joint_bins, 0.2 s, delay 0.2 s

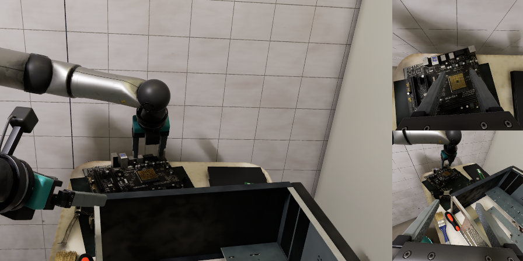R joints 25 41 -21 143 -115 75 4, 346 -22 234, 41 72 -57, 86 -50 -1, 80. L joints 56 43 -57 76 -141 104 118, 469 380 71, -2 48 -88, 99 11 4, 52. Torso joints 169. Camera 437 -597 636, 13 88 -45, 99 -11 8

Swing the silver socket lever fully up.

127 128 128 128 128 127 128 255 132 123 120 115 134 125 136 166 129
